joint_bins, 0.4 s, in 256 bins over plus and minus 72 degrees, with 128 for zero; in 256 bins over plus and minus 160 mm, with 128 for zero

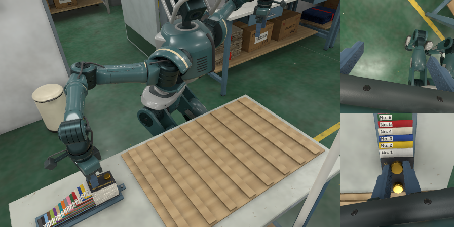R joints 74 137 -78 88 -79 91 -119, 31 -693 902, -1 -1 -100, -94 33 1, 21. L joints 171 83 -133 125 -61 115 -135, 273 359 1014, 0 1 -100, 1 -100 -1, 110. Torso joints 263. Base. Camera 518 -1000 1570, -40 66 -63, 88 47 -6

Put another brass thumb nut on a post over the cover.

127 128 128 128 128 127 134 0 128 128 128 128 128 128 128 255 128 128 128 128
